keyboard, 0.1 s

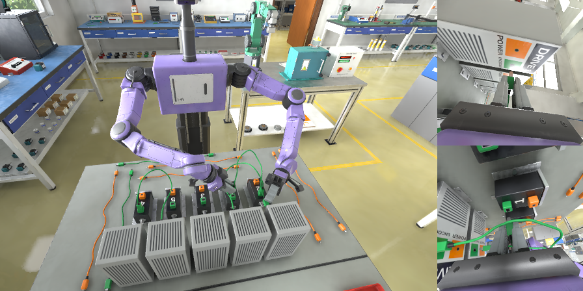R 65 649 478, 65 75 11, -17 0 99, 15. L 201 636 414, -54 2 -84, -1 -100 -2, 15. Base. Camera 787, 2 66 75, 100 -2 0

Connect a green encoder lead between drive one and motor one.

R> a1 f2 x15 L> d1 s1 x15
